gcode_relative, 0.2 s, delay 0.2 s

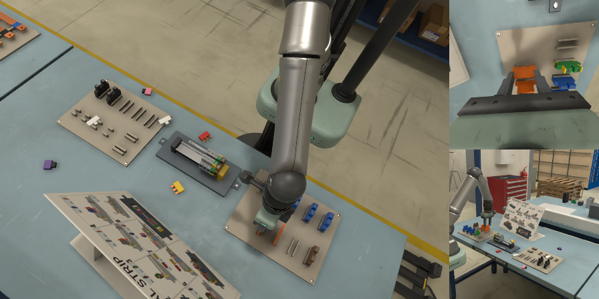R 505 121 70, 0 5 -100, -100 0 0, 43. Base. Camera 816 75 840, -48 -17 -86, -51 85 12

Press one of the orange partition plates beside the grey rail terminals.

G91 G1 X-7.7 Y-28.8 Z23.4 A-0.4 B0.2 C0.1 S32.8
